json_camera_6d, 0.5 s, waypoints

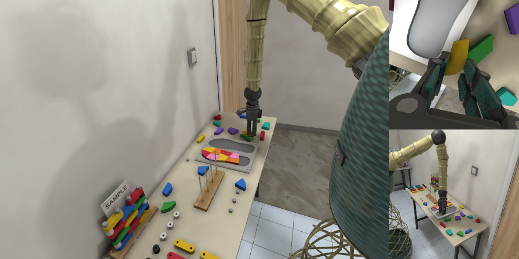R 323 7 1113, 14 83 54, 29 -56 78, 27. Base. Camera 730, -12 -84 -53
{"arm": {"position": [0.323, 0.007, 1.113], "rotation": [-0.947, -0.051, 0.318, 0.291, -0.557, 0.778], "gripper": 0.027}, "base": [0.000, 0.000, 0.000]}

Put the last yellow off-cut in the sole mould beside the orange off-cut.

{"arm": {"position": [0.279, 0.086, 1.016], "rotation": [-0.817, -0.213, 0.535, 0.560, -0.512, 0.651], "gripper": 0.024}, "base": [0.000, 0.000, -0.001]}
